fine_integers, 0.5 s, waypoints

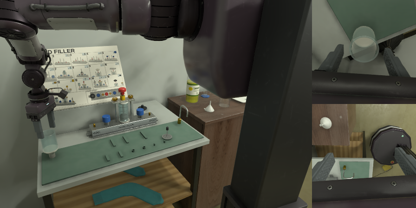R 419 -331 363, -1 0 -100, -96 -26 1, 110. L 383 564 132, 0 0 -100, -93 36 0, 72. Camera -404 382 531, 88 -28 -39, -31 -95 1
41946,-33050,36291,24945,-19066,-114,11000,38335,56433,13232,17816,-25868,-52,7233

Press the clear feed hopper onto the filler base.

41941,-33035,36302,24952,-19067,-129,11000,38331,56392,10262,17785,-25878,13,7233
